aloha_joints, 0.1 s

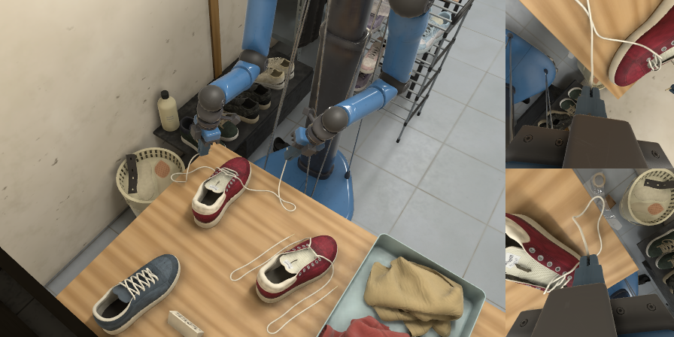R joints -10 9 106 -8 -107 36, 506 -172 932, 16 -11 -98, -48 -88 2, 3. L joints -13 -21 126 24 -84 52, 351 60 910, 24 -47 -85, 53 -67 52, 2. Torso joints 739. Base. Camera 1162 424 2039, -50 -31 -81, -55 84 2
[-0.225, -0.359, 2.197, 0.423, -1.468, 0.902, 0.02, -0.171, 0.154, 1.853, -0.137, -1.863, 0.625, 0.03, 0.739, 0.000, 0.000, 0.000]

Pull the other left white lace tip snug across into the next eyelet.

[-0.225, -0.359, 2.198, 0.423, -1.468, 0.902, 0.00, -0.241, 0.137, 1.844, -0.237, -1.811, 0.969, 0.00, 0.739, 0.000, 0.000, 0.000]
